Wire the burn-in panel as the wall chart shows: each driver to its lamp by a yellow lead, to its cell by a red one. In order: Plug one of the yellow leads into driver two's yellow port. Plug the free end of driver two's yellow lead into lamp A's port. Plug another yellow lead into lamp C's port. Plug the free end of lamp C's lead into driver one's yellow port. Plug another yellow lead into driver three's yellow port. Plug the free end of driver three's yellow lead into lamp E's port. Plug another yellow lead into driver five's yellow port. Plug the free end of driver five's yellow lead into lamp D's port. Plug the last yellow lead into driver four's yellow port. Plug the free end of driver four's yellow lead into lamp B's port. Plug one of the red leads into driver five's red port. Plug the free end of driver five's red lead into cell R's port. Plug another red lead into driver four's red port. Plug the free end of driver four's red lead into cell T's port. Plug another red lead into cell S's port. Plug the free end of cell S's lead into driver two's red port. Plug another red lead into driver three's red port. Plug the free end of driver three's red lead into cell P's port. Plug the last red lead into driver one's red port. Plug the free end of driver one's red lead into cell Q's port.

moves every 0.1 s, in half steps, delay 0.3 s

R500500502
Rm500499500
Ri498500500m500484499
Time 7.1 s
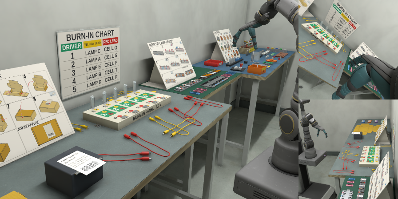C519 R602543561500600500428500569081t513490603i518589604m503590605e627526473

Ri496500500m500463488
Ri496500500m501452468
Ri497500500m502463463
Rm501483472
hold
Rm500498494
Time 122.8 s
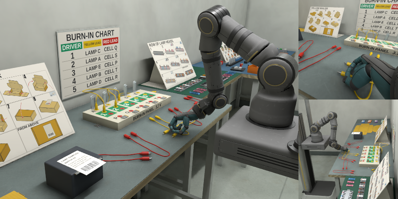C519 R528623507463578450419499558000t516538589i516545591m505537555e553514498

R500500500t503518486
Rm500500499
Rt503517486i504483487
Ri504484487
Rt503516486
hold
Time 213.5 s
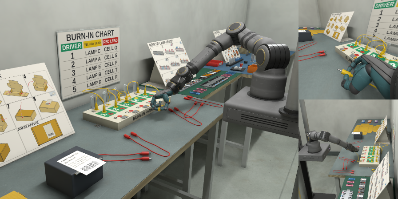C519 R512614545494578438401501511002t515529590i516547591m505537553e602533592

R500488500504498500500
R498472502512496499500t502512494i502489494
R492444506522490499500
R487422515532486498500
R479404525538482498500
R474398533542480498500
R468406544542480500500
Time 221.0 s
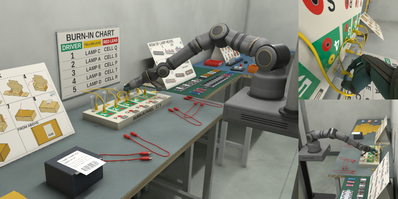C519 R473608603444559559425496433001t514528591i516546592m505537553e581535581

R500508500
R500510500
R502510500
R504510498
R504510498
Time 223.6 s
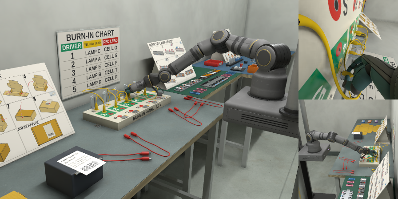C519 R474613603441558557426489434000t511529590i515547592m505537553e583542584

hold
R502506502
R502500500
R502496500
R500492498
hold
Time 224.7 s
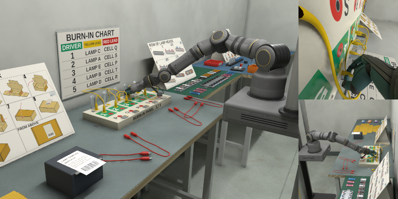C519 R474613603442559556426490434001t513529591i515546592m505537553e583541584

R502498500
hold
hold
hold
R502498500500500500500
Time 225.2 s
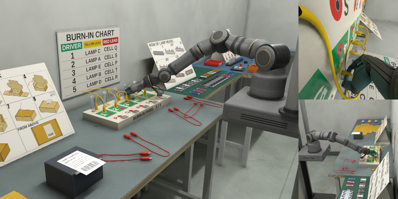C519 R474613603442558557426490434001t513529591i515546592m505537553e583541584

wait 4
Rt504519488i504483488
Rt503509496i502494495m500498503
Rt502498499i500506499m500499505
Rt501494500i498510499m500498507
Rt501492501i498510500m500500505
Rt500494500i498507500m500501505
R500500500t500498499i499502500
hold
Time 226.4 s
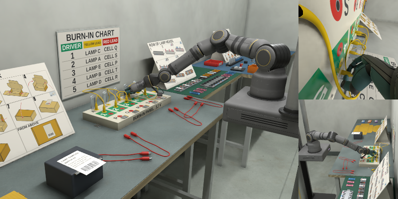C519 R474613603442558557426490434007t514525591i515553591m505535559e583541584

R504496496t500501500
R510492492i500499500
R519482481
R531470470
R536452464
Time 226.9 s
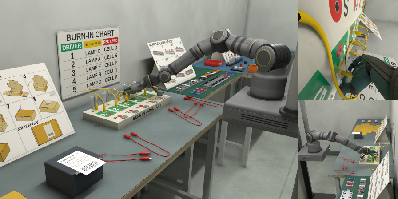C519 R474613602442558557426490434013t514522590i514557591m505537562e583541584

R538434466
R529414475
R519402485500500498500
R508396494
R504398502500502498500
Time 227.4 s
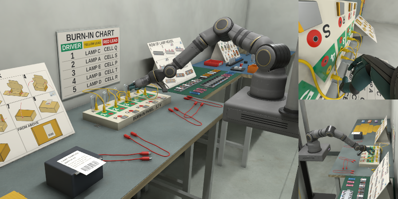C519 R480604596442558557426490434012t514522591i514557591m505537562e585528582

R506412508496508496500
R509430514494516494500
R511456519488526491500
R513476523485534489500
R515490529481540487500
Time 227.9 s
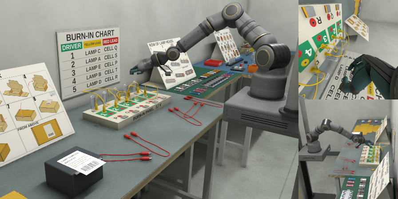C519 R483583595444560558424491436012t514522591i514557591m505537562e591512577

R518494533481542487500
R520496535479542489500
R520496535480542491500
R520496535480542493500
R520496535480542493500
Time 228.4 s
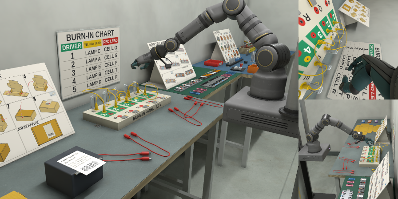C519 R487580601466571561409492459012t514522591i514557591m505537562e588504566

R520496535478542493500
R520496535478542495500
R520496535478542497500
R522496535478542499500
R522498537478542501500
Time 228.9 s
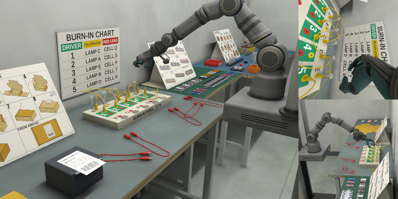C519 R492580608488582556401493490012t514522591i514557591m505537562e583501555

R522496539478542501500
R522498537478542503500
R522498537478542505500
R524500537478542507500
R524500539478542507500
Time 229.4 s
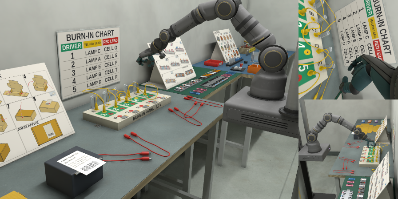C519 R497579616504591542403494522012t514522591i514557591m505537562e577503550

R524500537480542509500
R524498537481542511500
R524498537483540513500
R526500537481540513500
R526500539483542515500
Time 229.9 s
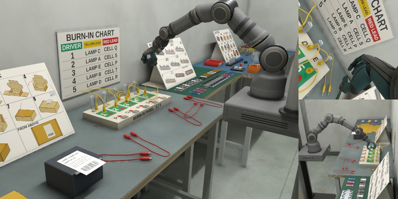C519 R502579623509596525415495552012t514522591i514557591m505537562e574507549

R526502537483542515500
R526516537485542517500
R526532537487540517500
R526558535487540519500
R526576533489542519500
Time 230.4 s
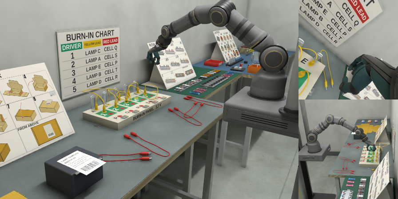C519 R507580630504599509436496576012t514522591i514557591m505537562e572509551

R521592527489542521500
R517600519491542520500
R513600513493540522500
R508596508495538520500
R506582504497532518500
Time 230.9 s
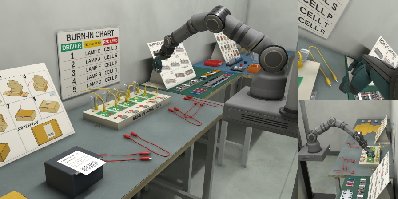C519 R511594637492600500463497593012t514522591i514557591m505537562e569516554

R502568500499526514500
R502550500
R500534500500508504500
R502518500
hold
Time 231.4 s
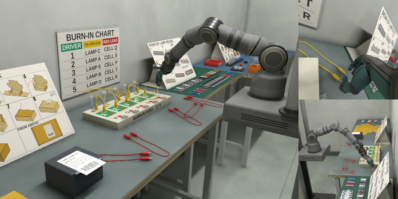C519 R512612638478598501487496599012t514522591i514557591m505537562e564527555

hold
R500500500
hold
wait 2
R492506500498500500500
R484514497496502498500
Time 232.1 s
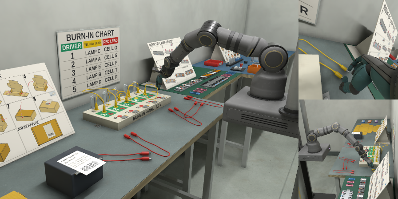C519 R512616638477597501489496599012t514522591i514557591m505537562e563530554

R478524497494502498500
R478530495
R482532497496502498500
R488530499
R494526498
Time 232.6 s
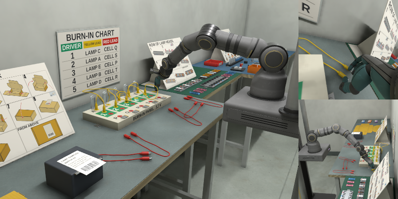C519 R509619637478598499490499600012t514522591i514557591m505537562e562534554

R498522500
R500516500
R502512500
hold
hold
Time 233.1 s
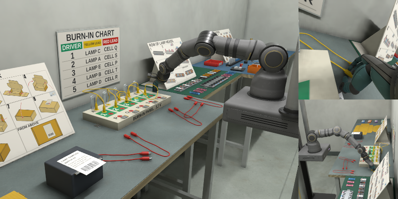C519 R507625637479598498491500600012t514522591i514557591m505537562e561541555

R500500502
hold
hold
hold
hold
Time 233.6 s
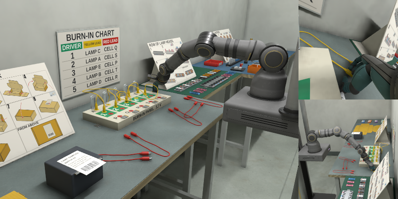C519 R507626637479598498491500600012t514522591i514557591m505537562e561541555

Rt500502500i500498501
Rt500504500i500495501
Rt500504500
R500498500i501494500
Rt500502500i501494500
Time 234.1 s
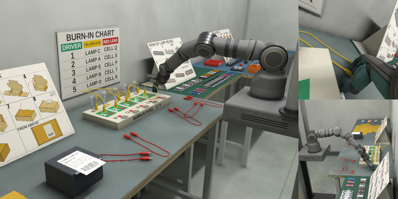C519 R507626637479598498491500600011t514523591i514556592m505537562e561542555

Rt500502500i501494500
Rt500502500i501494500
Rt500500499i500497498
R502500500t501505496i501494495m500500498
Rt501510494i502491493m500500497
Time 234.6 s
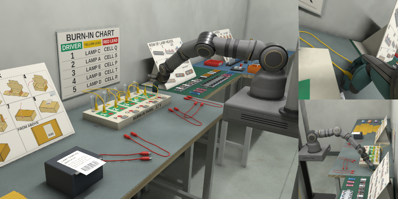C519 R507626637479598498491500600004t514527591i515548593m505537562e561542555

Rt501511494i502491494
Rt501511495i501490495m500500497
Ri500490495m500500497
hold
Rt503511495m500500497
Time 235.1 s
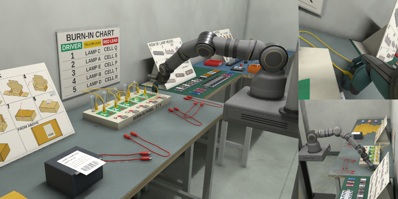C519 R507626637479598498491500600001t514528589i518546591m505537560e561541555

hold
hold
Rm500500498
hold
R500496500
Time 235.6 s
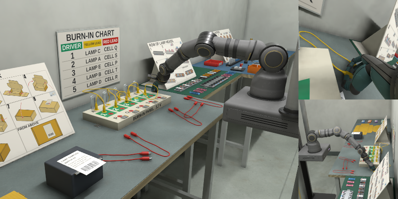C519 R507626637479598498491500600001t514528590i518546591m505537556e561541555

R500490500t504511495i500490494m500501498e498498494
R500478500e498490492
R500470502
R500462502
R502458502
R502460500
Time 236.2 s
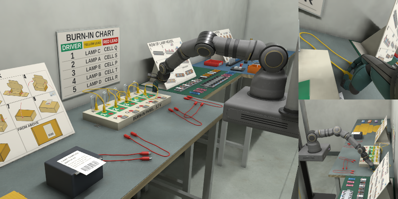C519 R507624637479598498491500600002t516528590i516546591m505538553e560541555

R502466500
R500476500
R500484500
hold
hold
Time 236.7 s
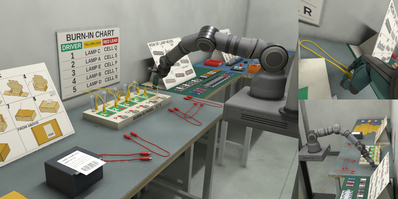C519 R507616637479598498491500600002t516528590i516546591m505538552e561535553

hold
R502476502
R504448500
R510408498500498498500
R516384493500496492500
R522368491501492484500
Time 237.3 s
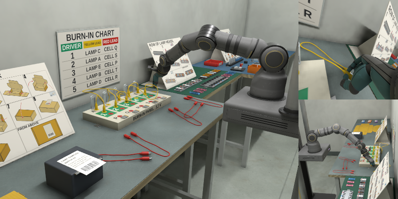C519 R507614637479598498491500600002t516528590i516546591m505538552e561534553

R523364489503490476500t500511495
R525362487505490472500
R527362487505490470500
R531362484505490470500
R533362484505490472500e521460479
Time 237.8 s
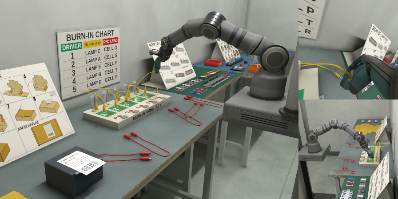C519 R511591635486599498487500599002t516528590i516546591m505538552e564520548

R537364482505490474500e519464479
R539366480505492476500e521464483
R543370476505494476500
R543374472503496480500
R546380464503500482500
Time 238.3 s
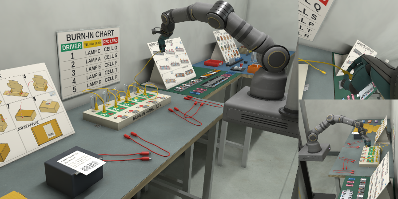C519 R518561632506600502480499598002t515528590i516546592m505538552e569510543

R546386456503502486500
R549394448501504488500
R547402440502504492500
R545412432500506494500
R538424424500508496500
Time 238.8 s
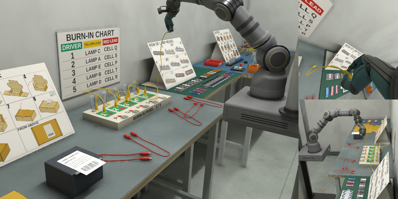C519 R528535625520598505477499597002t515528590i516546592m505538552e576502538

R530436416500512498500e532478450
R522446409500512498500
R513458399500512498500
R507468392498512498500
R499478388498512500500
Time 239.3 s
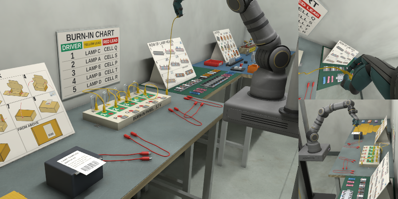C519 R537516610524597505482500598002t515528590i516546592m505538552e584494529

R490484386498512500500
R480490387500512500500
R470494385500514500500
R462498384500514502500
R456502384498514502500
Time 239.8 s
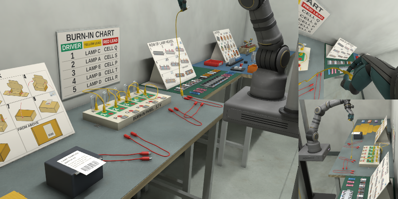C519 R538510588524597502490500600002t515528590i516546592m505538552e591492517

R454508388498514502500
R455516392498514504500
R459524400500514504500
R461532404500514504500
R466542412500514504500e476534469
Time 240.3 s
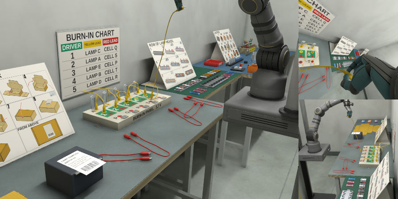C519 R530509563522597500500500600002t515528590i516546592m505538552e588496510

R470550417498514504500e480534469
R474560425498514506500
R479568435498514506500
R486576451500516506500
R492582466500516506500
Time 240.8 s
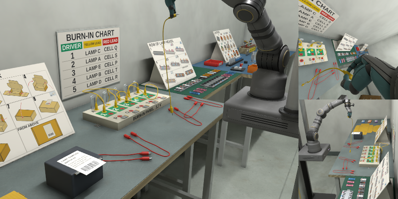C519 R522517542519598499511499599002t515528590i516546592m505538552e583503503

R499590484500516506500
R504596502500516508500
R511600517502516508500
R516600531502516508500
R518600545502516508500e509522472
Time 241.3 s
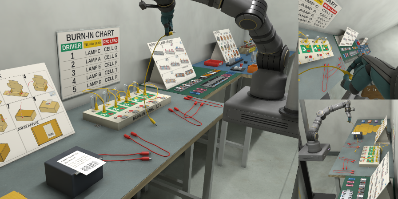C519 R519534531515599497522500598002t515528590i516546592m505538552e584508496

R523598557502516508500e503524478
R525594571502516508500e497522484
R528592581502516508500
R531590593502516508500
R535590600504518508500
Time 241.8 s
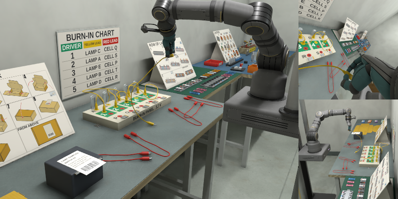C519 R521555537509600497534500594002t515528590i516546592m505538552e586512490

R537588604504518508500
R537590602506518510500
R537592600506516510500
R537594598506516510500
R537596592504518508500
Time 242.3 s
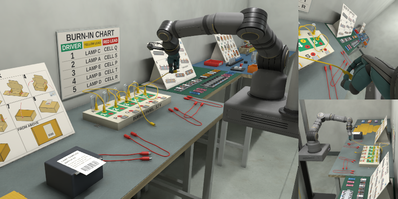C519 R528575556503600498545500589002t515528590i516546592m505538552e582516490

R536600586504518508500
R534604578504518508500e452554532
R532604573506518510500
R529604565506516510500
R527598557506516508500
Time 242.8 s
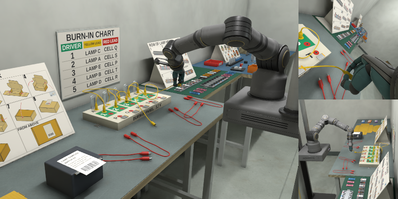C519 R536596577497600502557500582002t515528590i516546592m505538552e572523496

R522586545504512506500
R518570531504510504500
R511550517
R504534508
R502518502
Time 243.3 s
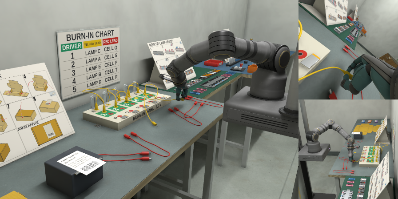C519 R541618590492599507566500575002t515528590i516546592m505538552e563536504

hold
Rt501510496i502489493
hold
hold
hold
